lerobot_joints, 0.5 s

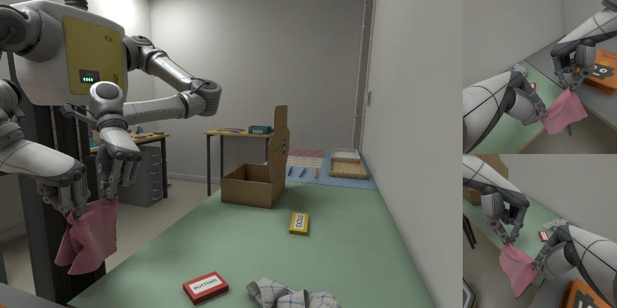R joints -15 40 8 135 57 -77 8, 414 -363 146, -8 24 -97, 95 31 0, 0, tips 17 42 133, 18 57 134, 7 48 68, -11 46 60. L joints 67 2 -94 106 20 -82 115, 411 -271 150, -7 -25 -97, -96 26 0, 0, tips 17 -40 134, 18 -55 136, 7 -49 67, -11 -47 60. Torso joints 812. Base. Camera 851 -684 344, -36 91 -19, 93 37 0
{"right_j1.pos": -14.6, "right_j2.pos": 39.6, "right_j3.pos": 8.4, "right_j4.pos": 135.2, "right_j5.pos": 56.8, "right_j6.pos": -76.9, "right_j7.pos": 8.0, "right_grip.pos": 0, "right_thumb_x.pos": 17.2, "right_thumb_y.pos": 41.9, "right_thumb_z.pos": 132.9, "right_index_x.pos": 18.2, "right_index_y.pos": 56.6, "right_index_z.pos": 133.8, "right_middle_x.pos": 7.0, "right_middle_y.pos": 48.2, "right_middle_z.pos": 68.1, "right_ring_x.pos": -10.8, "right_ring_y.pos": 46.4, "right_ring_z.pos": 60.0, "left_j1.pos": 67.0, "left_j2.pos": 1.7, "left_j3.pos": -94.0, "left_j4.pos": 105.5, "left_j5.pos": 20.4, "left_j6.pos": -82.1, "left_j7.pos": 115.4, "left_grip.pos": 0, "left_thumb_x.pos": 16.9, "left_thumb_y.pos": -40.4, "left_thumb_z.pos": 134.4, "left_index_x.pos": 18.4, "left_index_y.pos": -55.3, "left_index_z.pos": 135.5, "left_middle_x.pos": 6.7, "left_middle_y.pos": -48.5, "left_middle_z.pos": 67.4, "left_ring_x.pos": -10.7, "left_ring_y.pos": -46.8, "left_ring_z.pos": 60.2, "t1.pos": 811.8, "forward.pos": 0.0, "left.pos": 0.0, "turn_left.pos": 0.0}

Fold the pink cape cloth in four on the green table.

{"right_j1.pos": -9.6, "right_j2.pos": 36.7, "right_j3.pos": 2.8, "right_j4.pos": 124.6, "right_j5.pos": 53.3, "right_j6.pos": -72.9, "right_j7.pos": 3.3, "right_grip.pos": 0, "right_thumb_x.pos": 22.3, "right_thumb_y.pos": 81.2, "right_thumb_z.pos": 110.5, "right_index_x.pos": 26.2, "right_index_y.pos": 20.1, "right_index_z.pos": 110.5, "right_middle_x.pos": 6.9, "right_middle_y.pos": 48.0, "right_middle_z.pos": 68.0, "right_ring_x.pos": -10.7, "right_ring_y.pos": 45.5, "right_ring_z.pos": 60.6, "left_j1.pos": 64.9, "left_j2.pos": 2.3, "left_j3.pos": -96.7, "left_j4.pos": 95.8, "left_j5.pos": 18.4, "left_j6.pos": -72.0, "left_j7.pos": 113.5, "left_grip.pos": 0, "left_thumb_x.pos": 22.5, "left_thumb_y.pos": -84.6, "left_thumb_z.pos": 108.8, "left_index_x.pos": 27.3, "left_index_y.pos": -12.6, "left_index_z.pos": 107.3, "left_middle_x.pos": 6.7, "left_middle_y.pos": -48.5, "left_middle_z.pos": 67.3, "left_ring_x.pos": -10.7, "left_ring_y.pos": -46.8, "left_ring_z.pos": 60.2, "t1.pos": 812.1, "forward.pos": 0.1, "left.pos": -0.1, "turn_left.pos": 0.0}
